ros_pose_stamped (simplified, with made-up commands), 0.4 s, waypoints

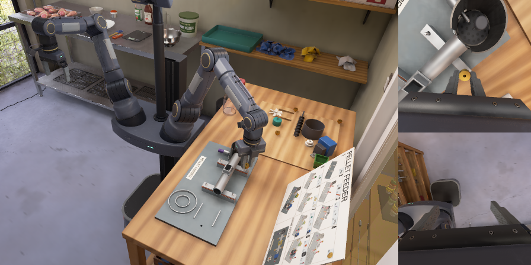R 298 -341 249, 0 0 -100, 0 -100 0, 110. L 244 580 75, 1 1 -100, -69 73 0, 23. Base. Camera 1114 738 910, -72 -31 -62, -44 90 5
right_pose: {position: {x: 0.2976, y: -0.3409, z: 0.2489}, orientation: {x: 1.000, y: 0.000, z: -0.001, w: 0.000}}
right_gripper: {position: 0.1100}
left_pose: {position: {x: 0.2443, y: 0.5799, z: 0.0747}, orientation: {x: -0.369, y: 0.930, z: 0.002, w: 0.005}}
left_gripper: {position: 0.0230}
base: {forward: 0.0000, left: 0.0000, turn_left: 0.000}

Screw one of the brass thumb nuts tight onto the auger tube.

right_pose: {position: {x: 0.2977, y: -0.3408, z: 0.2489}, orientation: {x: 1.000, y: 0.000, z: -0.001, w: 0.000}}
left_pose: {position: {x: 0.2441, y: 0.5794, z: 0.0635}, orientation: {x: -0.366, y: 0.931, z: 0.004, w: 0.004}}
left_gripper: {position: 0.0007}
